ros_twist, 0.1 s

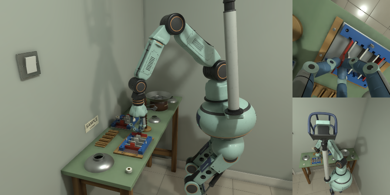R 377 248 76, 0 -1 -100, 14 99 -1, 2, tips 0 -10 146, 6 6 145, -7 5 144. Base. Camera 126 1280 634, 19 -92 -33, -98 -19 -2

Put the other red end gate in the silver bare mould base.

twist: {linear: {x: 0.002, y: 0.002, z: -0.019}, angular: {x: -0.17, y: 0.05, z: 0.00}}
gripper: {position: 0.000}
thumb: {thumb_x: 0.000, thumb_y: 0.000, thumb_z: 0.000}
index: {index_x: 0.000, index_y: 0.000, index_z: 0.000}
middle: {middle_x: 0.000, middle_y: 0.000, middle_z: 0.000}
cmd_vel: {linear: {x: 0.000, y: 0.000}, angular: {z: 0.00}}
